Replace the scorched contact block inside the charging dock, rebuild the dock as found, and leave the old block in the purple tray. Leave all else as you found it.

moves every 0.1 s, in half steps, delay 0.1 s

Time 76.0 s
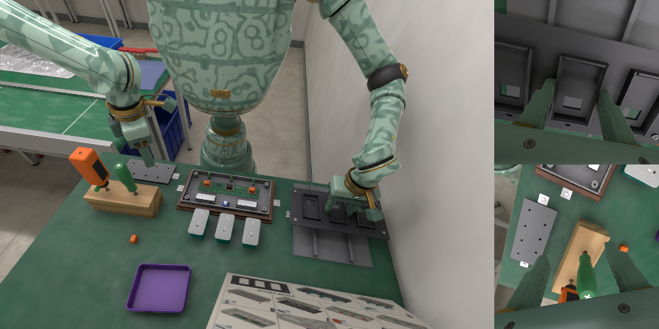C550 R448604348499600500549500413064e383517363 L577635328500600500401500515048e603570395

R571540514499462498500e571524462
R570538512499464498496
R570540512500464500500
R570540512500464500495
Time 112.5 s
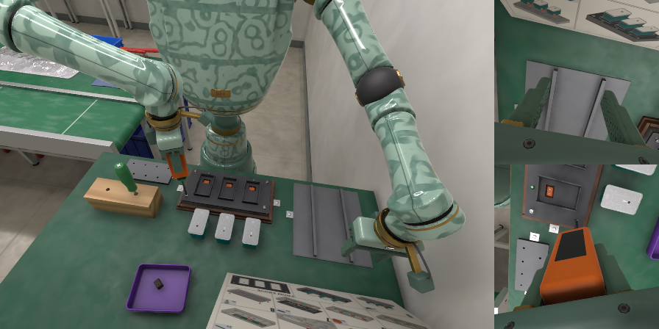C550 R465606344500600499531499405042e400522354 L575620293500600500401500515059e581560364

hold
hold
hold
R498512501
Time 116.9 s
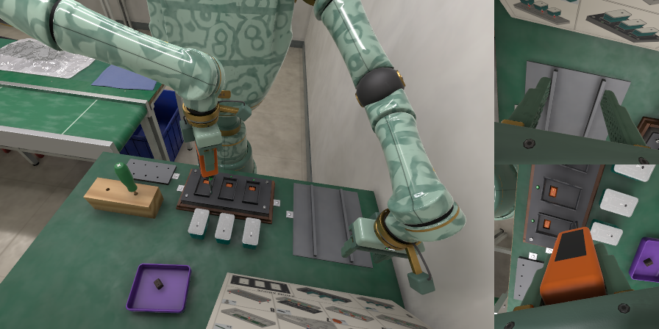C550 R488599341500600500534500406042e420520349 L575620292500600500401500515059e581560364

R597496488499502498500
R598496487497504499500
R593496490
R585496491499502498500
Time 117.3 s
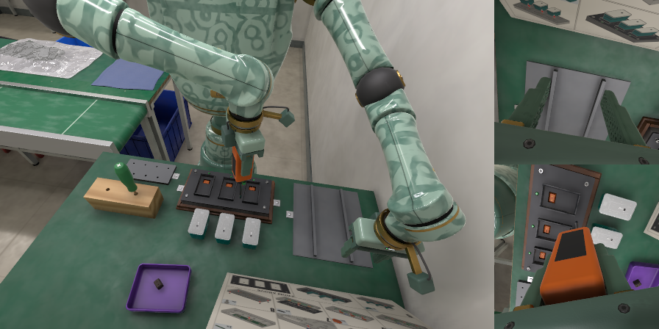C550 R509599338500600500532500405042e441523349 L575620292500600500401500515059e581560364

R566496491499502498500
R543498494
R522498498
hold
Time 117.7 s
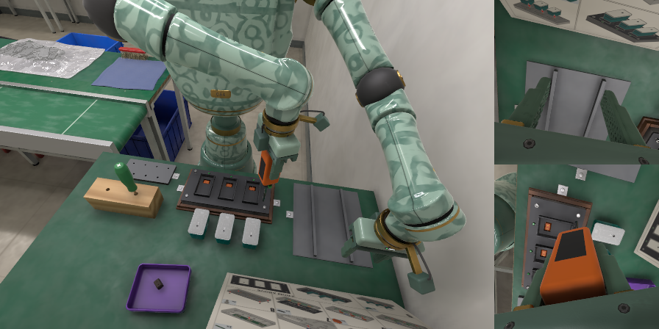C550 R524599336500600500531500405042e456525353 L575620292500600500401500515059e581560364

hold
R497498499
hold
hold
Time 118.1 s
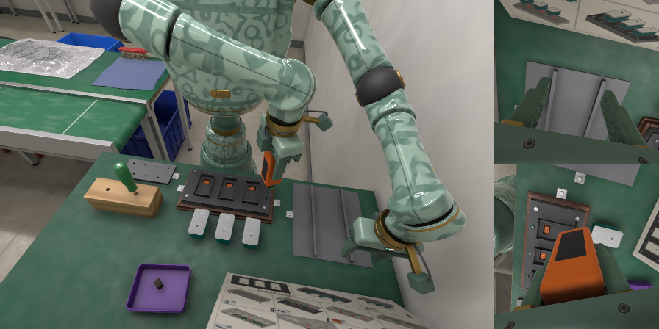C550 R524599336500600500531500405042e457525354 L575620292500600500401500515059e581560364

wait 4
R500512500
R499526498
R499528498
R498520501
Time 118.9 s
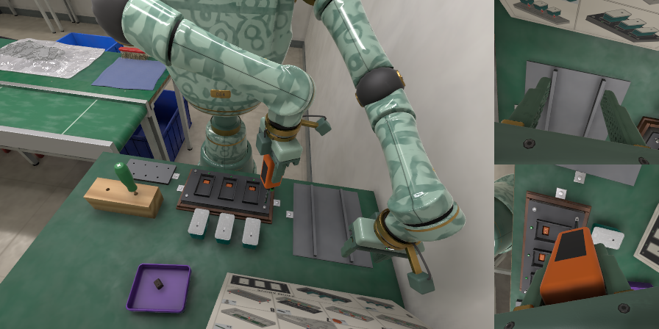C550 R524602336500600500531500405042e457527354 L575620292500600500401500515059e581560364

R499516503
R501514502
R498512501
hold
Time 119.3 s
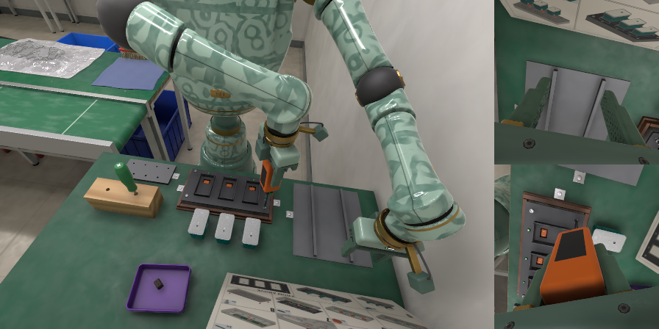C550 R524605335500600499531499405042e458529355 L575620293500600500401500515059e581560364

hold
hold
hold
hold
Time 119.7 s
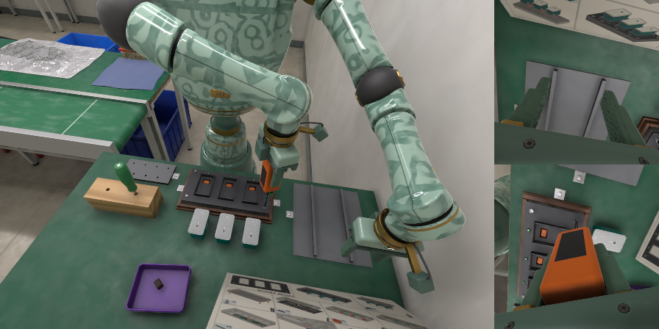C550 R524606335500600499531499405042e458529354 L575620293500600500401500515059e581560364

hold
hold
hold
R500510500
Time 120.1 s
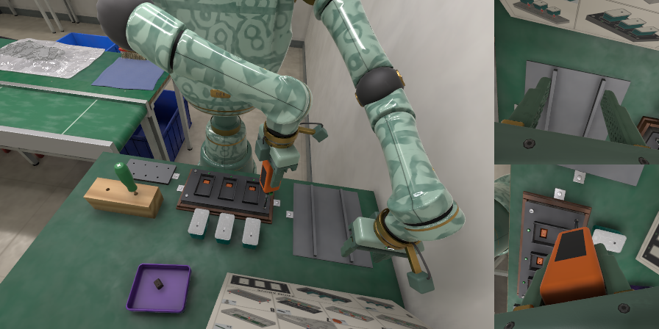C550 R524606335500600500531499405042e458529354 L575620293500600500401500515059e581560364

hold
R499512503
hold
hold
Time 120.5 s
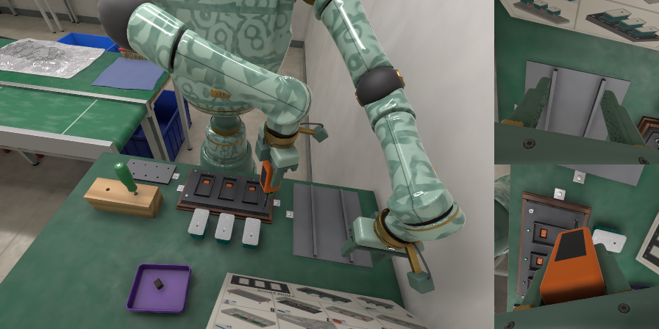C550 R524606335500600499531499405042e458530355 L575620293500600500401500515059e581560364

hold
hold
hold
hold
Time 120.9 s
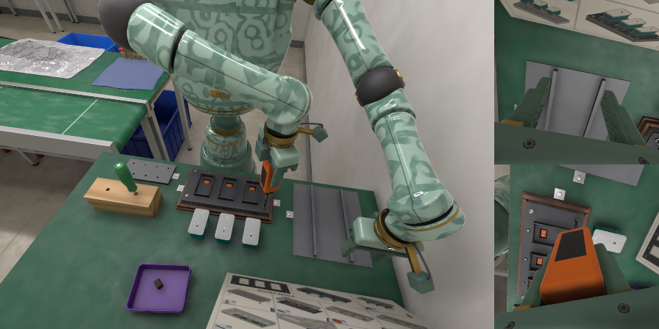C550 R524606336500600499531499405042e458530355 L575620293500600500401500515059e581560364

hold
R498510501
hold
R498510501
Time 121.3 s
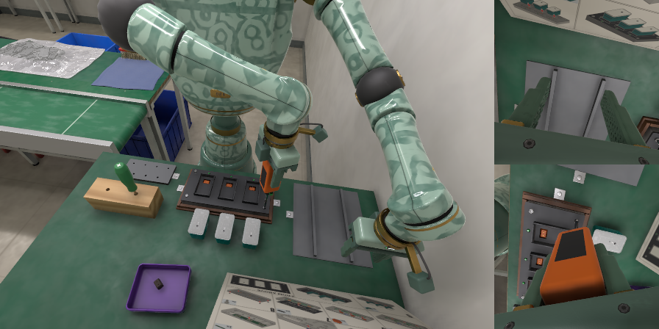C550 R524606336500600499531499405042e458530355 L575620293500600500401500515059e581560364

hold
hold
R500510500
hold
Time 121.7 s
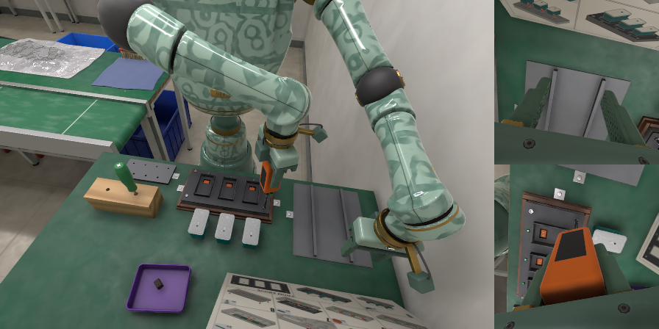C550 R524606335500600499531499405042e458530355 L575620293500600500401500515059e581560364

R498510501
hold
R498510501
hold
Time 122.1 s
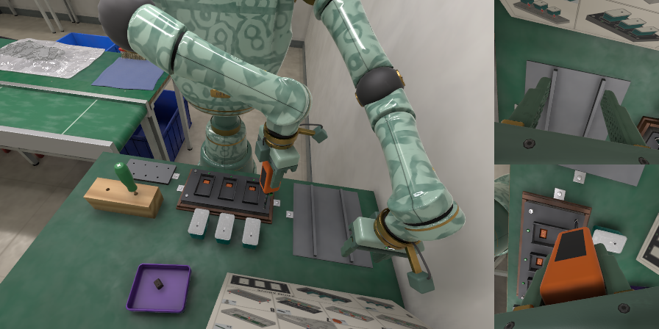C550 R524607335500600499531499405042e458530355 L575620293500600500401500515059e581560364

hold
R498510501
hold
hold
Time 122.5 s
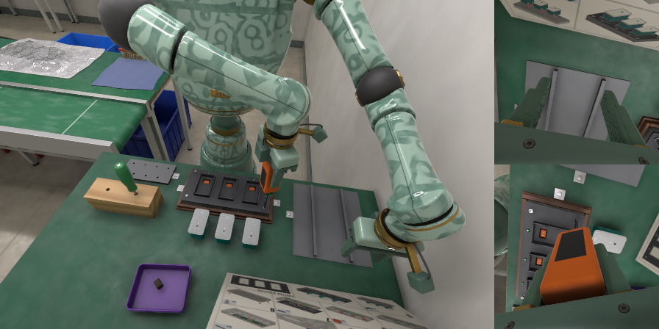C550 R524607335500600499532499405042e458530355 L575620293500600500401500515059e581560364

hold
hold
hold
hold
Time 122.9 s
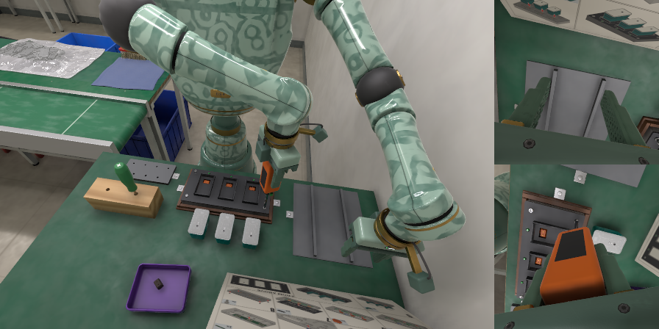C550 R525607336500600499533499406042e458530355 L575620293500600500401500515059e581560364

hold
hold
hold
hold
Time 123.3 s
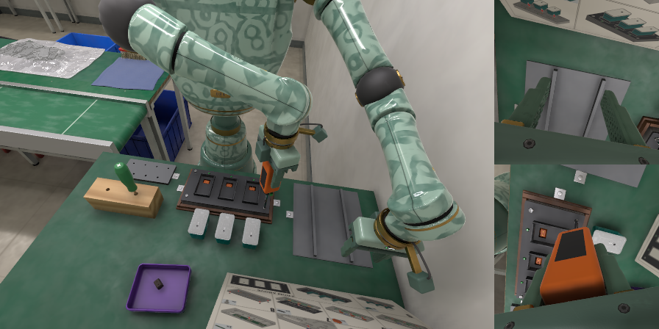C550 R524607336500600499533499406042e458530355 L575620293500600500401500515059e581560364

hold
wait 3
R498504501500498500500
R498496501500492500500
R500488500500492500500
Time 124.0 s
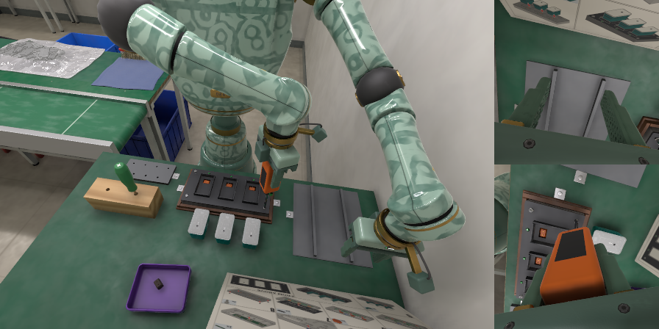C550 R524607336500600499534499406042e458530355 L575620292500600500401500515059e581560364

R499478503
R501470513
R503466524
R507472548500504500500
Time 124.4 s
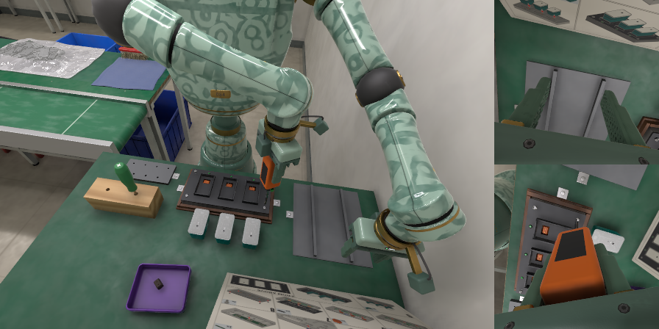C550 R525602337500600499537499407042e457527354 L575620292500600500401500515059e581560364

R509480570500506500500
R510490579500506500500
R511494576503506501500
R507496560503506501500
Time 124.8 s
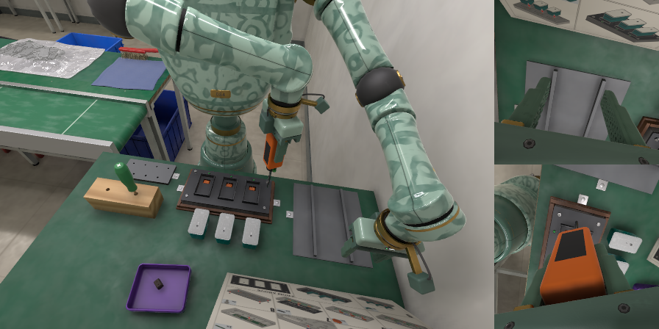C550 R527599352500600499533499406042e457524354 L575620292500600500401500515059e581560364

R504498540
R502498522
hold
hold
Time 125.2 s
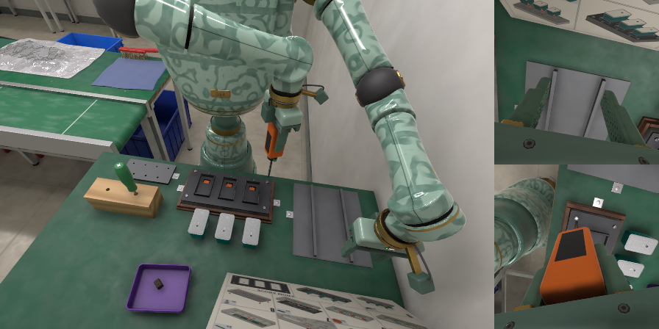C550 R527599359500600500531500405042e458523354 L575620292500600500401500515059e581560364

R500498500
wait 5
R498512501
R498526501
R498526501
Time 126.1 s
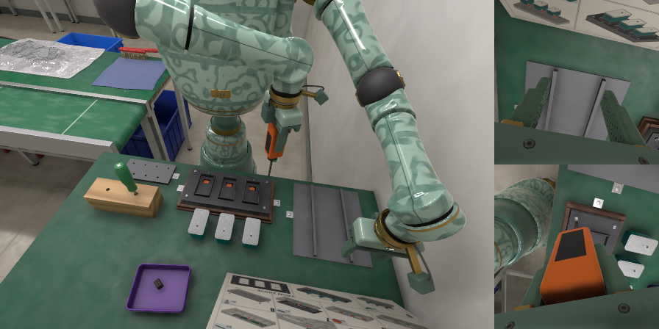C550 R527600359500600500531500405042e459524354 L575620292500600500401500515059e581560364

R498522501
R500518500
R498514501
R498512501
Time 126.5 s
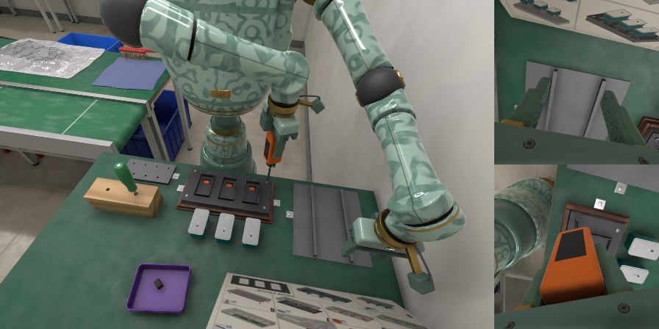C550 R527605359500600500531500405042e459527355 L575620292500600500401500515059e581560364

hold
R498512501500500500500
hold
hold
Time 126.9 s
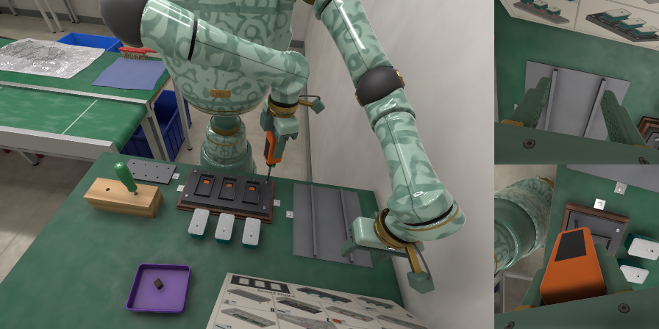C550 R527606359500600499531499405042e459527355 L575620293500600500401500515059e581560364

hold
hold
hold
hold
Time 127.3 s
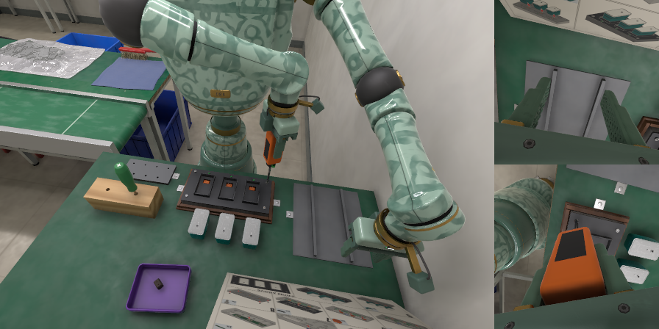C550 R527606359500600499531499405042e459528355 L575620292500600500401500515059e581560364

hold
hold
hold
hold
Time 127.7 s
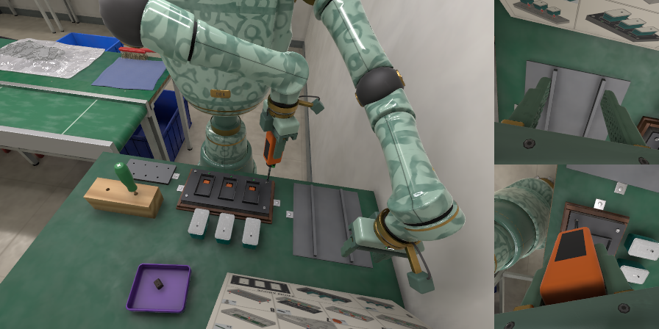C550 R527606359500600499531499405042e459528355 L575620292500600500401500515059e581560364

R498510501
hold
hold
R500510500
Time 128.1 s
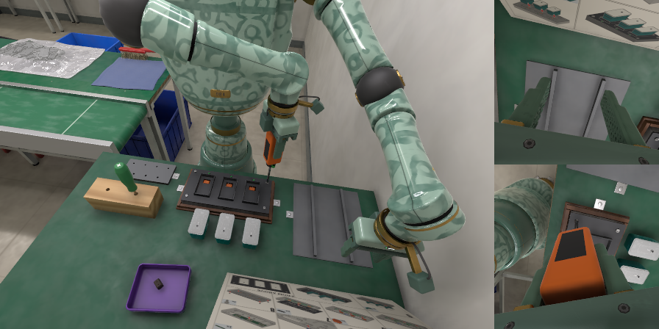C550 R527606359500600499531499405042e459528355 L575620292500600500401500515059e581560364

hold
R498510501
hold
hold
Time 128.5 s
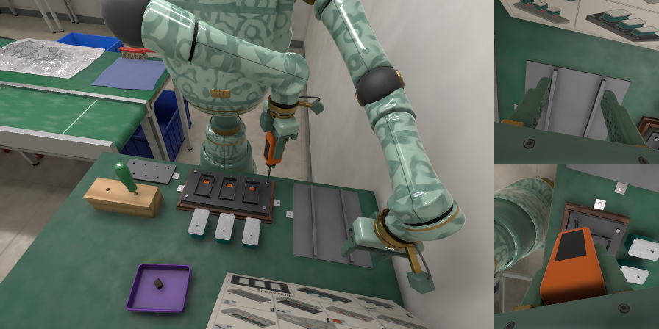C550 R527606359500600499531499405042e459528355 L575620292500600500401500515059e581560364

hold
hold
hold
hold
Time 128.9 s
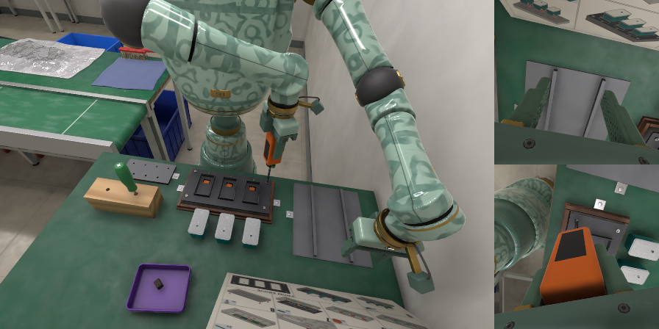C550 R527606359500600499531499405042e459528355 L575620292500600500401500515059e581560364

hold
hold
R498510501
hold
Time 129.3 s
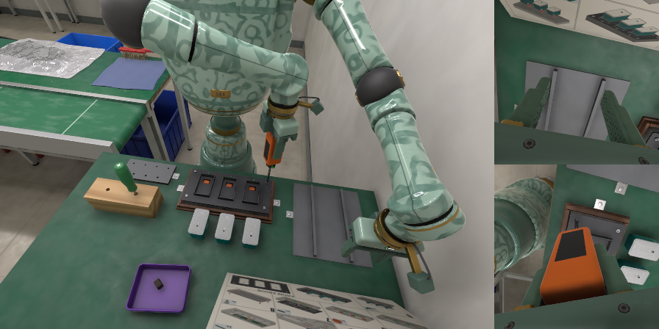C550 R527607359500600499531499405042e459528355 L575620292500600500401500515059e581560364

hold
hold
hold
hold
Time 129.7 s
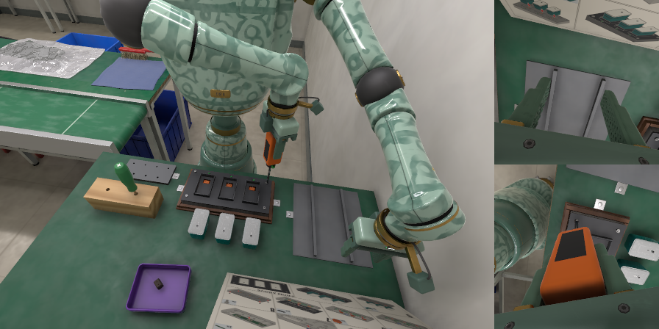C550 R527607359500600499531499405042e459528355 L575620292500600500401500515059e581560364

R497510499
hold
R497510499
hold
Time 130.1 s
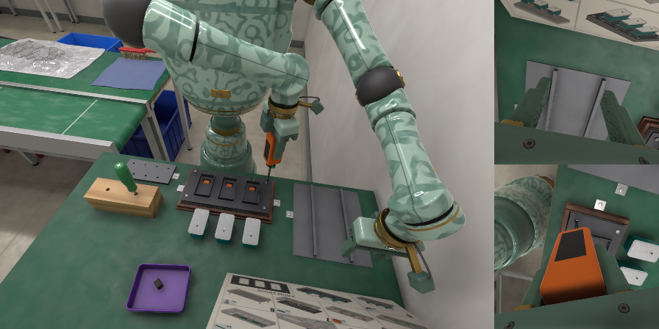C550 R528607359500600499533499406042e460528355 L575620293500600500401500515059e581560365

hold
hold
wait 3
R498504501502498499500
R498496501502492499500
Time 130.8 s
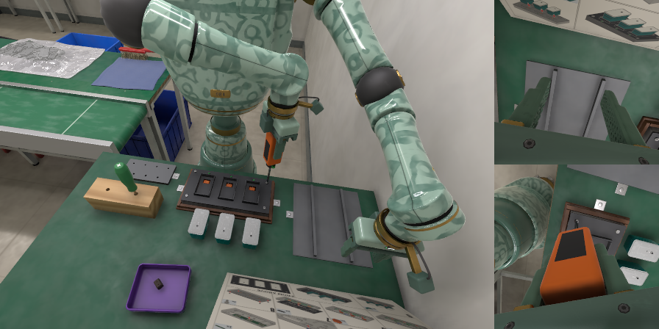C550 R527607359500600499533499406042e459528355 L575620292500600500401500515059e581560364

R500486500500492500500
R498474501
R484468505500500500500
R465468505
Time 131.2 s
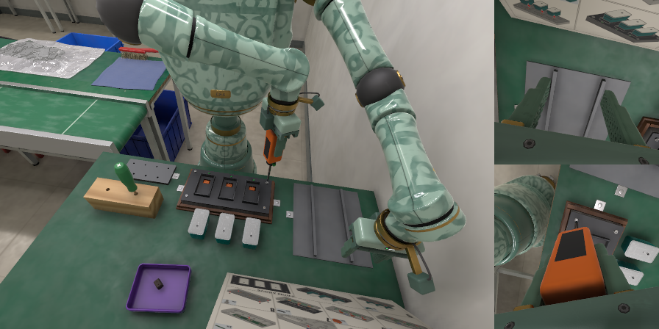C550 R527603359500600499537499407042e459526355 L575620292500600500401500515059e581560364

R440474507
R418484509501502502500e424488477
R404494514501504502500e413494479
R401498516501504502500
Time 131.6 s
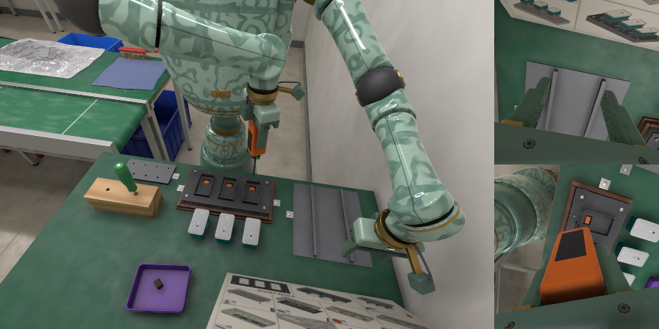C550 R513599360501600499536499407042e447522351 L575620292500600500401500515059e581560364

R401498516501504502500
R401498516
R400498514501502502500
R402498513503504501500
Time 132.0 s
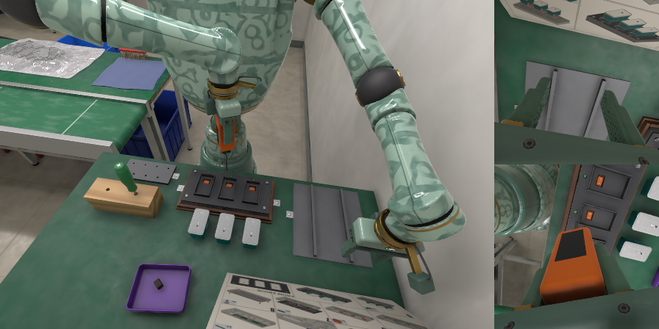C550 R491599364500600499534499406042e428520348 L575620292500600500401500515059e581560364

R406498513
R412500514501502502500
R431498511
R455498507500502500500
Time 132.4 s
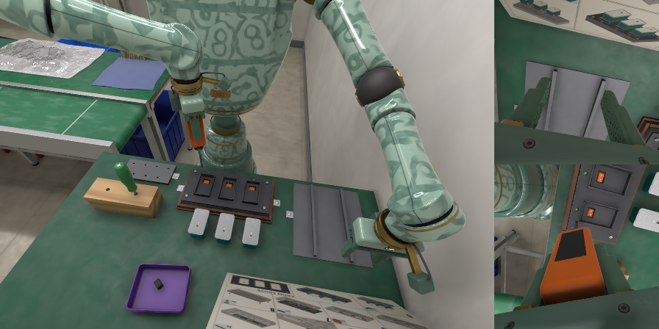C550 R472599366501600500532499405042e408518351 L575620292500600500401500515059e581560364

R476498503
hold
hold
R501498502
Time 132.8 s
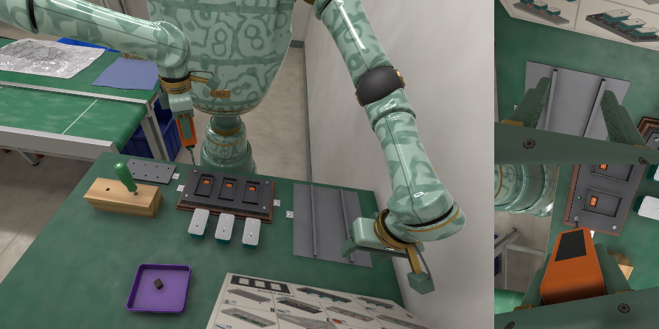C550 R468599367501600500531499405042e402517353 L575620292500600500401500515059e581560364

hold
hold
R501514502
R501528502
R500526500
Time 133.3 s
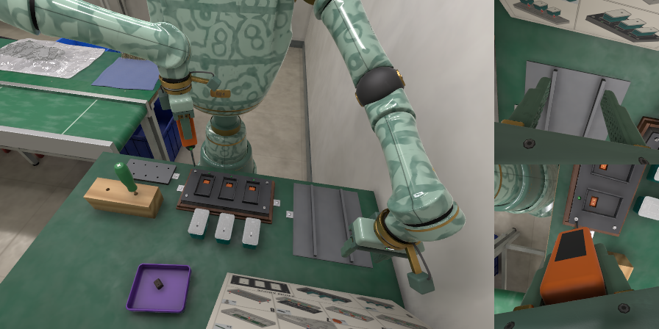C550 R468600367501600500531499405042e402518353 L575620292500600500401500515059e581560364

R498520501
R498516501
R499514503
R501510502
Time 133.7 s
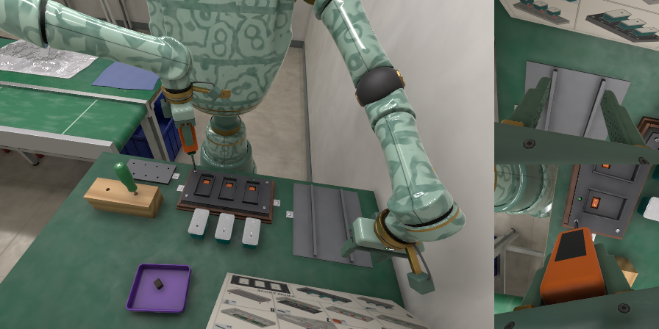C550 R468606367501600500531499405042e403521353 L575620292500600500401500515059e581560364

R500510500500500500500
hold
hold
R498510501
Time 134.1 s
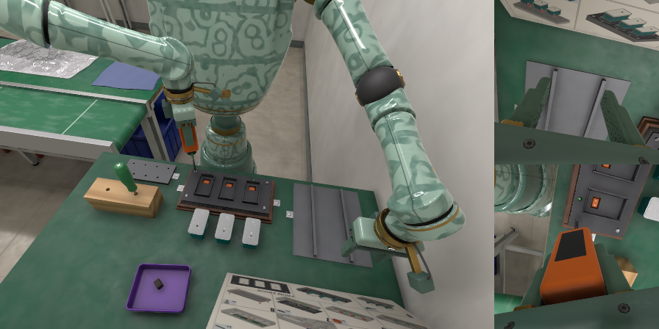C550 R468606367500600499531499405042e404521352 L575620293500600500401500515059e581560364

hold
hold
hold
R500510500
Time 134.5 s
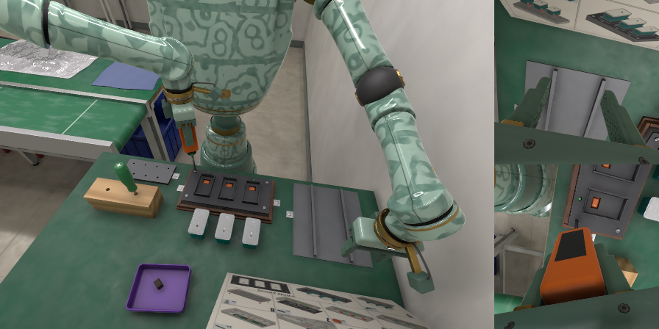C550 R468606367500600499531499405042e404521352 L575620293500600500401500515059e581560364

hold
R498510501
R498512501
hold
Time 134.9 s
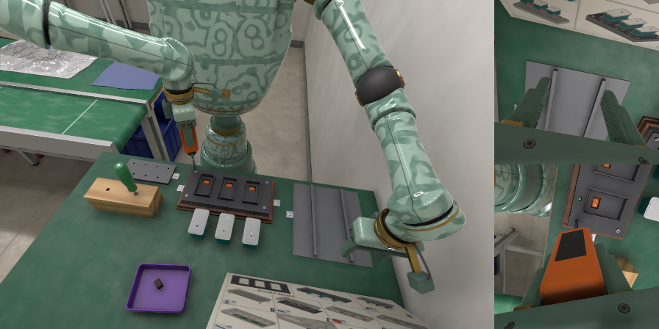C550 R468606367500600499531499405042e404522352 L575620292500600500401500515059e581560364

hold
hold
R500512500
hold
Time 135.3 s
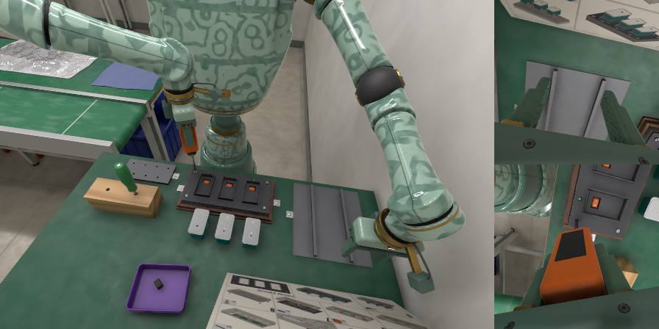C550 R468606367500600499531499405042e404522352 L575620292500600500401500515059e581560364

hold
hold
hold
hold
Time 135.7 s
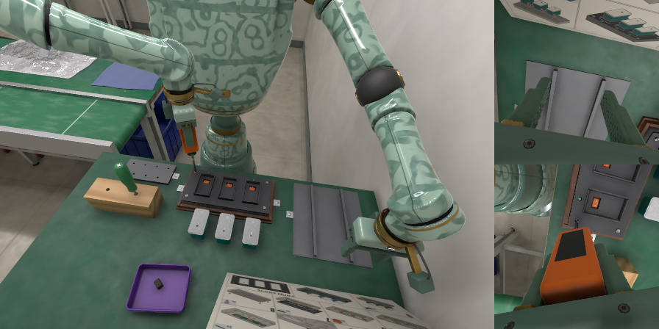C550 R468606367500600499531499405042e404522352 L575620292500600500401500515059e581560364

hold
hold
hold
R498510501
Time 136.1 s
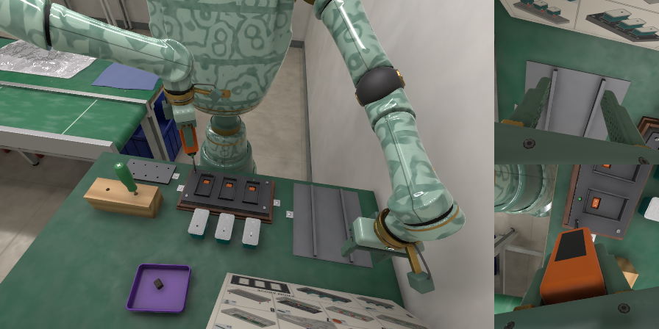C550 R468607367500600499531499405042e404522352 L575620292500600500401500515059e581560364

hold
hold
hold
hold
